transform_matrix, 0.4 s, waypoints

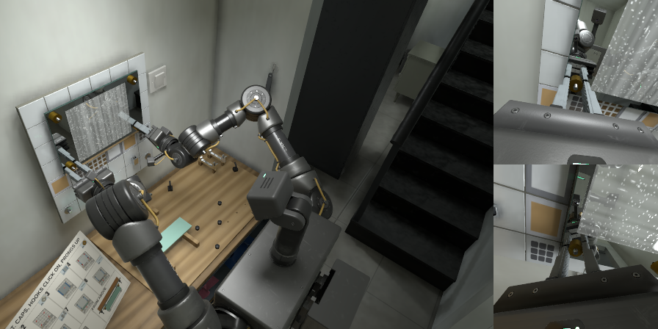R 720 -190 460, 100 -5 0, 3 48 88, 25. L 733 80 461, 100 -5 0, -5 -100 4, 24. Base. Camera -57 506 1315, 31 -64 -70, -84 -54 12
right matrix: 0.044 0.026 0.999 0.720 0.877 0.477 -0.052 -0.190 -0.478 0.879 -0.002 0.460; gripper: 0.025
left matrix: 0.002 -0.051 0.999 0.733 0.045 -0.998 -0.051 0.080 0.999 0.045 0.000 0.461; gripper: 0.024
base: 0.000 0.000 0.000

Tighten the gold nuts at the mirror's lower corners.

right matrix: 0.051 0.005 0.999 0.720 0.997 0.065 -0.051 -0.189 -0.065 0.998 -0.002 0.460; gripper: 0.015
left matrix: 0.004 -0.050 0.999 0.732 0.043 -0.998 -0.050 0.081 0.999 0.043 -0.001 0.460; gripper: 0.015
